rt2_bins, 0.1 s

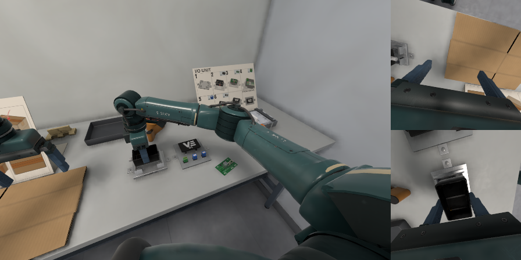R 517 11 76, -1 0 -100, -100 0 1, 59. L 464 274 158, 0 0 -100, 0 100 0, 110. Base. Camera 110 -32 469, 73 -29 -61, -37 -93 0

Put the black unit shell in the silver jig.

0 130 127 125 128 128 128 141 128 128 128 128 128 128 0 128 128 128
